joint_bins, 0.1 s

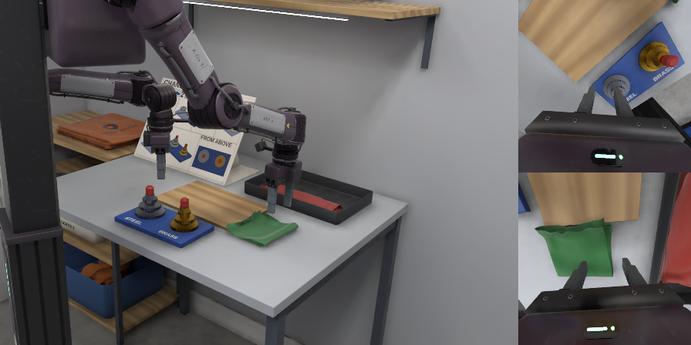R joints 30 -2 -26 45 -40 -73 -50, 509 -54 61, -6 -3 -100, 92 38 -7, 64. L joints -29 11 -9 117 -54 -83 44, 252 151 123, 0 0 -100, -39 -92 0, 34. Torso joints 945. Base. Camera -245 -1200 674, 48 80 -36, 87 -50 5

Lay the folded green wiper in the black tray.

129 128 128 127 128 128 128 149 128 128 128 128 128 128 128 79 128 128 128 128
